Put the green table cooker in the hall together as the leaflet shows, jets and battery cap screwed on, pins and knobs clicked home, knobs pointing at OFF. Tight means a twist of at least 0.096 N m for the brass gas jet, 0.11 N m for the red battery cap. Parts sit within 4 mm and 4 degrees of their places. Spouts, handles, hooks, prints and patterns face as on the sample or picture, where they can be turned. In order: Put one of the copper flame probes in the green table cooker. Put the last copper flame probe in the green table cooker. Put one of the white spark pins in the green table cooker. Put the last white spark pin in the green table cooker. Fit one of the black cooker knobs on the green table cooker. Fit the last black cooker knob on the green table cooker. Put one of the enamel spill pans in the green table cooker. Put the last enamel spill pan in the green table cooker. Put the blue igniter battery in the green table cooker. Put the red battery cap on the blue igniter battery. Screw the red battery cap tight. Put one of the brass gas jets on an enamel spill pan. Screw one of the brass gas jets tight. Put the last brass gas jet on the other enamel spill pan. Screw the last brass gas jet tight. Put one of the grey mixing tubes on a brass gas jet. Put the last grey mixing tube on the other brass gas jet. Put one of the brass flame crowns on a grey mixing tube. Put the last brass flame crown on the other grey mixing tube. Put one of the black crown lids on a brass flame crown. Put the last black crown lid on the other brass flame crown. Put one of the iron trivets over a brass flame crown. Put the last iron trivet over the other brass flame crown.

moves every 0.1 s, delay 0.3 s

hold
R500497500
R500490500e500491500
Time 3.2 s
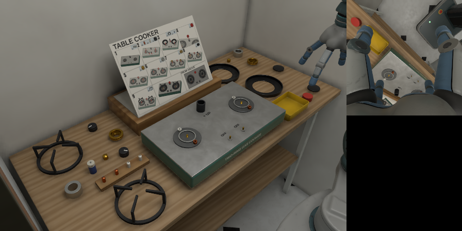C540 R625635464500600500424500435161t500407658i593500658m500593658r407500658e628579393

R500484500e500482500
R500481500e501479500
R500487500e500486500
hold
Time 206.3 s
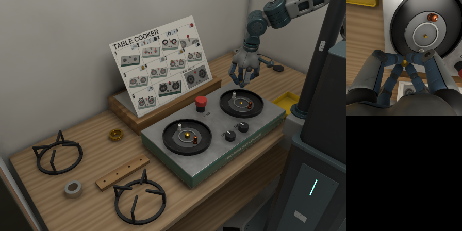C540 R567674508494599510400494496013t500485656i518500657m500516657r484500657e635579499

R500498491500500500500t500507497i487500494m500487493r509500495
hold
hold
hold
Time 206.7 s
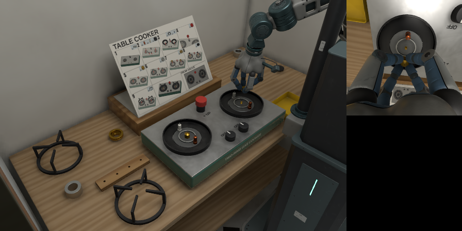C540 R566671495494599510400495495013t500484656i518500657m500516657r484500657e636577494

R499508501498500499500
R499517501496500498500
R499525501
R500528501498500499500t500508496i486500493m499486493r511500495
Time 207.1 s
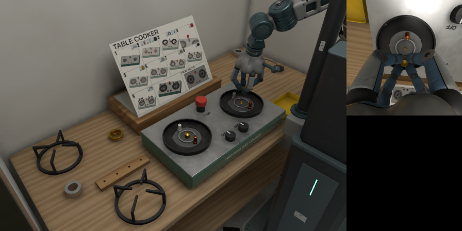C540 R566671495494599510400495495013t500484657i518500657m500516657r483500657e636577494

R501524500m499486493
R501517500t500509495i485500492m499484491r512500494
R500511500t500508496i486500493m499486493r510500495
R500508500i487500494r509500496
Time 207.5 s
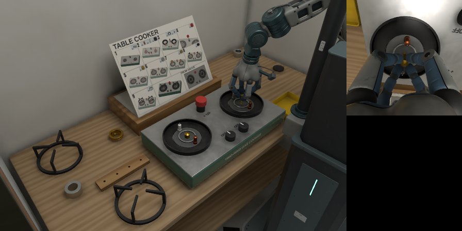C540 R566681495497600506400497495013t500484657i518500657m500516657r483500657e631580495

R500505500m499487493
Rm499487493
Rt500509496i485500493m499485492r511500495
Rt500510495i484500491m499483491r513500494
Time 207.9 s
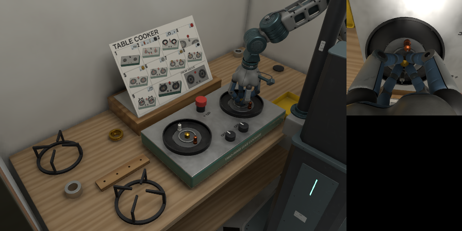C540 R566686495497600506400497495013t500484656i518500657m500516657r483500657e628581495

Rt500511495i482500490m499482490r515500493
R500500500m499482490
Rm499482490r514500493
Rm499482490
hold
Rt500507497i489500495m499489495r509500496
Rt500501499i498500499m500498499r501500499
Rt500498500i502500500m500502500r498500500
Rt500496500i504500500m500504500r496500500
Rt500494500i505500500m500506500r494500500
Rt500494500i505500500m500506500
Ri503500500
Rt500498501i501500500
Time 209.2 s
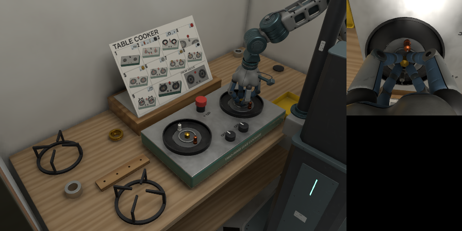C540 R566686495497600506400497495017t500482657i520500658m500518657r481500657e629581495

hold
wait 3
R500496500
R500485500
R500476500
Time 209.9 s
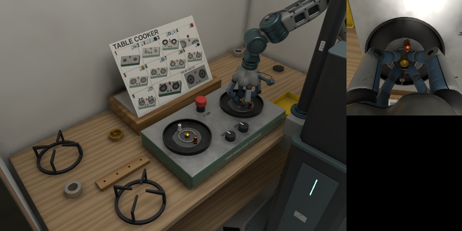C540 R566686495497600506400497495029t500476658i524500658m500524657r476500657e628581495

R500473500
R500478500
R500488500
hold
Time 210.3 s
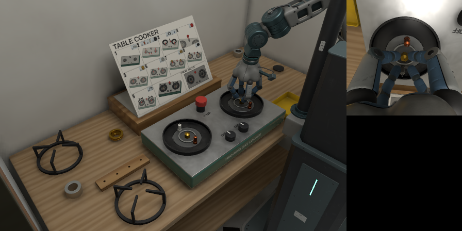C540 R566679495496600506400497495029t500476658i524500658m500524657r476500657e631580495

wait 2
Rt500493502i510500503m500507502r489500504
Rt500473506i532500507m500527506r465500507
Rt500449505i574500497m500551505r433500500
Rt500445499i580500485m500560499r417500483
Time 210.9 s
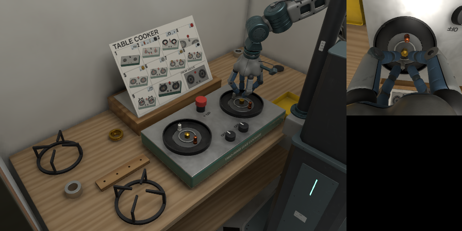C540 R566675495496600506400497495029t500476658i524500658m500524657r476500657e633578495

Rt500456493i561500481m500547494r439500481
Rr467500484
Ri515500490r486500490
Ri511500491r489500492
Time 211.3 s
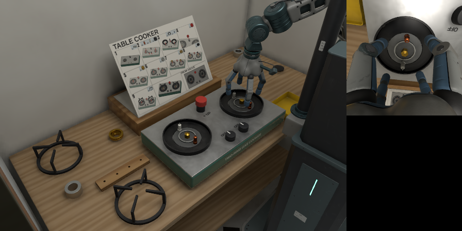C540 R566675495497600506400497495118t500429664i584500661m500567664r418500661e633578495

R500500500500499500500t500503500i510500492m500497500r490500492
R500499500500495500500t500513500m500488500
R500499500500489499500m500488500
R500498500500481498500t500512500m500489500
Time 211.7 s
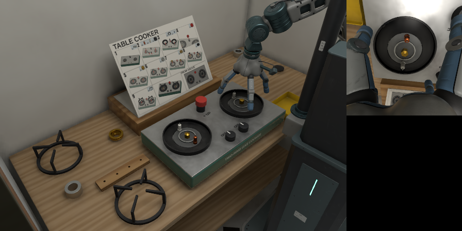C540 R566675495497600506400497495161t500406657i617500644m500593657r383500644e633578495

R500498500499475498500t500512500m500489500
R500498500499471498500t500512500m500489500
R501498500499470498500t500512500m500489500
R500498500499470498500t500512500m500489500
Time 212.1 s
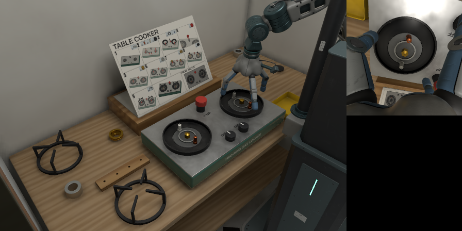C540 R566674495497600505402498480142t500420657i624500638m500581658r376500638e633578495

R500498500499470498500t500512500m500489500
R500498500499470498500t500512500m500489500
R500498500499471499500t500512500m500489500
R500498500499477499500t500512500m500489500
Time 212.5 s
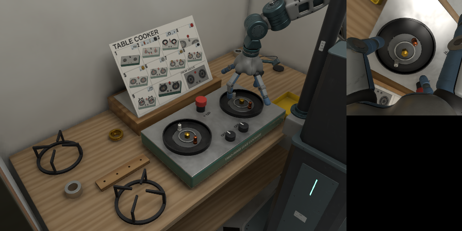C540 R566674495498600503419500441115t500435658i624500638m500568658r376500638e633578496

R500498500499483499500t500512500m500488500
R500499500500491500500t500512500m500488500
R500500500500497500500t500512500m500488500
Rt500512500m500487500
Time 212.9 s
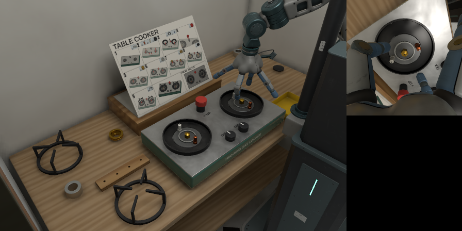C540 R566673495500600500449500414087t500450658i624500638m500556658r376500638e632579497

Rt500512500m500487500
Rt500512500m500487500
Rt500506500m500486500
Rt500502499m500497499
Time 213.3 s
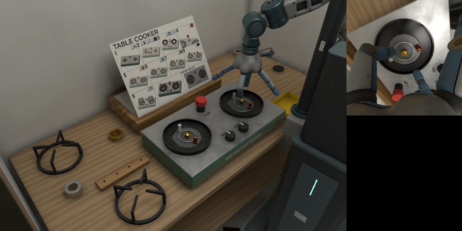C540 R566673495500600500456500410058t500465658i624500638m500542658r376500638e632579497

Rt500506498i498500502m500492497r502500502
R501503500t500502499i499500500m500496498r500500501
R501511500t500506498i497500503m500489496r503500503
R500519500t500508496i493500506m500485494r507500506
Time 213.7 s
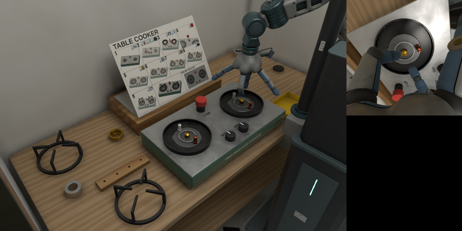C540 R566673495500600500456500410034t500475658i624500638m500528658r376500638e632579497

R500524500t500509496m500484493
R500524500t500495503i503500497m500505504r498500498
R501522500r494500495
R500516500t500492504m500512506
